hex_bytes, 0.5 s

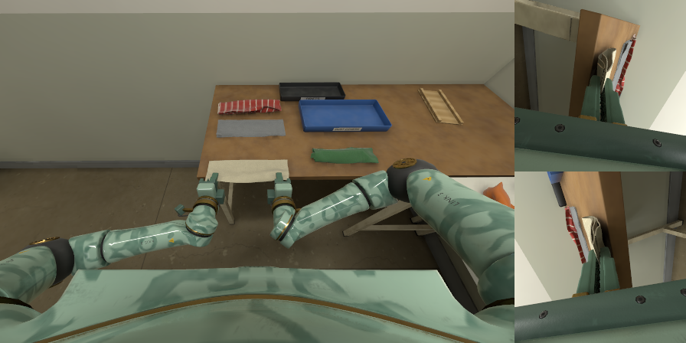R 77 524 304, 0 35 94, 2 94 -35, 3. L -148 526 304, 0 36 93, 1 -93 36, 4. Base. Head 0 58. Camera 546, 0 85 53, 100 0 0

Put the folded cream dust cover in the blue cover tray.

8066D87FF72B7F87FAFFF80692C7FC8D7800803F91800800800800800
